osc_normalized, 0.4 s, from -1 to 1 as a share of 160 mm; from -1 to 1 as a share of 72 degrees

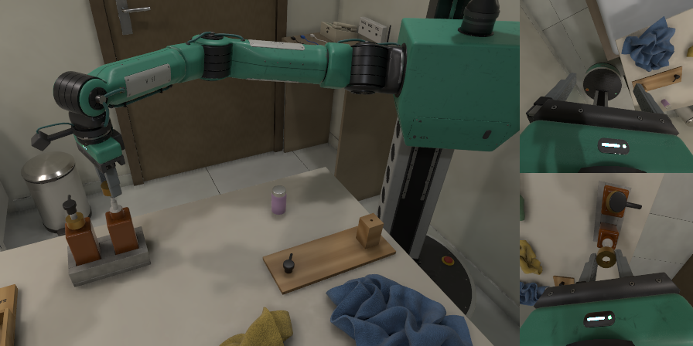R 508 -779 218, -1 1 -100, -63 -78 0, 34. L 572 45 374, 0 0 -100, 0 -100 0, 110. Base. Camera 1118 -375 740, -79 -12 -60, -14 99 -1

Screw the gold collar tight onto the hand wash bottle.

[0.000, -0.010, -0.029, 0.000, 0.000, 0.000, 0.56, 0.000, 0.000, 0.000, 0.000, 0.000, 0.000, -1.00, 0.000, 0.000, 0.000]
